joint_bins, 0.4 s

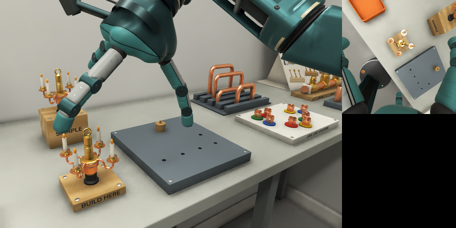R joints -7 9 114 45 -105 92, 460 134 154, 34 11 -93, 29 -96 -1, 148, tips 0 -108 135, 94 55 138, -94 55 138. Torso joints 825. Camera 164 362 286, 60 -72 -36, -76 -65 4

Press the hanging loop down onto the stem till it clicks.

148 79 193 144 142 96 255 128 128 128 128 128 128 128 128 128 128
